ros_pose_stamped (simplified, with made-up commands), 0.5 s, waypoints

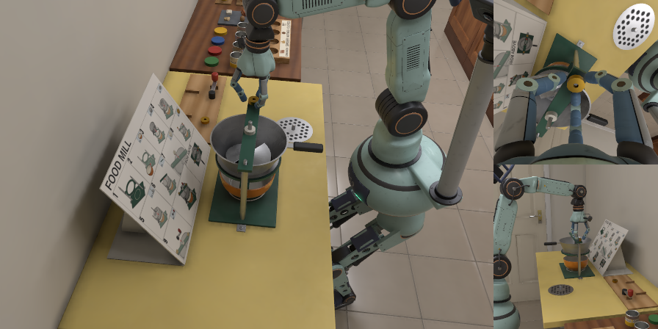R 410 -43 232, 1 -1 -100, -94 34 -1, 35, tips 0 -25 147, 22 13 147, -22 12 147. Base. Camera 682 814 882, -21 -67 -71, -97 26 4
pose: {position: {x: 0.4100, y: -0.0427, z: 0.2324}, orientation: {x: -0.575, y: 0.818, z: -0.005, w: 0.000}}
gripper: {position: 0.0345}
thumb: {thumb_x: 0.0000, thumb_y: -0.0254, thumb_z: 0.1467}
index: {index_x: 0.0218, index_y: 0.0125, index_z: 0.1466}
middle: {middle_x: -0.0220, middle_y: 0.0124, middle_z: 0.1471}
base: {forward: 0.0000, left: 0.0000, turn_left: 0.000}

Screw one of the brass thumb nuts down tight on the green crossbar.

pose: {position: {x: 0.4090, y: -0.0425, z: 0.2324}, orientation: {x: -0.591, y: 0.807, z: -0.005, w: 0.001}}
gripper: {position: 0.0251}
thumb: {thumb_x: 0.0000, thumb_y: -0.0204, thumb_z: 0.1467}
index: {index_x: 0.0178, index_y: 0.0105, index_z: 0.1466}
middle: {middle_x: -0.0170, middle_y: 0.0094, middle_z: 0.1471}
base: {forward: -0.0001, left: 0.0000, turn_left: 0.000}
